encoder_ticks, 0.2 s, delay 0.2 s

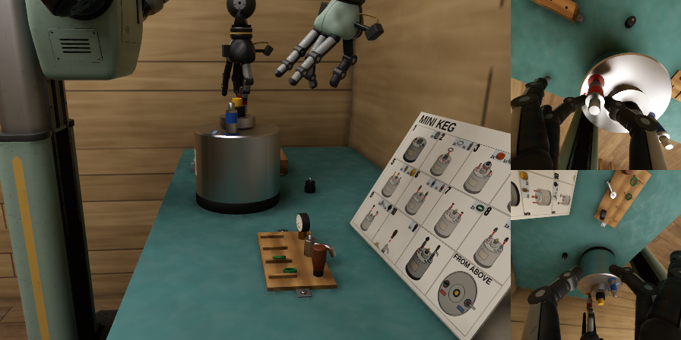R joints 127 37 -129 89 -69 46 -72, 549 -233 341, -17 27 -95, -85 -53 0, 39, tips 0 -29 145, 23 102 129, 0 27 147, -23 100 131. L joints 126 27 -116 129 -66 20 -61, 399 113 281, 0 4 -100, 34 -94 -4, 20, tips 0 19 144, 23 -78 145, 0 -19 146, -23 -77 145. Torso joints 723. Base. Camera 355 -1030 388, 7 96 -28, 100 -7 0
3490,2467,579,3057,1257,2577,1223,39,0,-29,145,23,102,129,0,27,147,-23,100,131,3477,2350,732,3514,1297,2271,1354,20,0,19,144,23,-78,145,0,-19,146,-23,-77,145,723,0,0,2048

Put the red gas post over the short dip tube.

3489,2467,579,3057,1258,2576,1224,38,0,-29,145,23,102,130,0,27,147,-23,103,128,3455,2352,736,3503,1289,2266,1621,6,0,-4,133,23,-78,145,0,16,127,-23,-78,145,724,0,0,2048
